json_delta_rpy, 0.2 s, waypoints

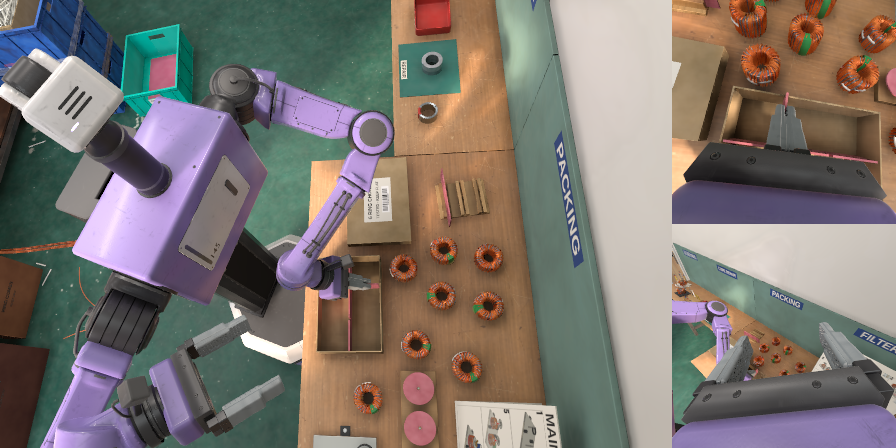R 377 -206 581, 58 76 -29, 81 -51 29, 94. L 392 18 75, 61 22 -76, 34 -94 0, 2. Base. Camera 582 -177 1165, -26 27 -92, 92 35 -16

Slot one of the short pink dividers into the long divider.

{"right": {"position": {"x": -0.1, "y": 0.0, "z": 0.0}}, "left": {"position": {"x": -0.8, "y": -0.2, "z": -5.7}, "rotation": {"roll": -0.1, "pitch": 0.0, "yaw": -0.1}, "grip": 0.00}}
